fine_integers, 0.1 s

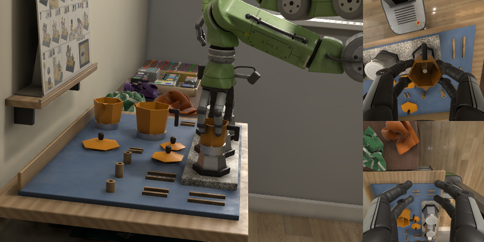R 418 -432 1083, 0 1 -100, -100 -1 0, 45, tips 19 -30 147, 18 31 146, -18 30 147, -18 -30 146. L 375 147 969, 0 -1 -100, 22 97 -1, 40, tips 19 31 146, 18 -25 146, -18 -25 146, -18 32 146. Base. Camera 343 1446 1329, 8 -96 -26, -99 -10 8
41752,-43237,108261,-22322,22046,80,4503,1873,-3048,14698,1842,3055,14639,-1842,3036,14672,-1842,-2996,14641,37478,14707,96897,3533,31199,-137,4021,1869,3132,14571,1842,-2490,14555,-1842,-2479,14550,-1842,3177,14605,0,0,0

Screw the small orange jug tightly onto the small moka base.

41774,-43207,108266,-22326,22050,71,4501,1873,-3052,14695,1842,3045,14637,-1842,3074,14667,-1842,-2973,14640,37562,14829,96863,11248,29362,4,2550,1813,502,13700,1842,1334,12726,-1842,1222,12798,-1842,-680,13112,0,-5,-3
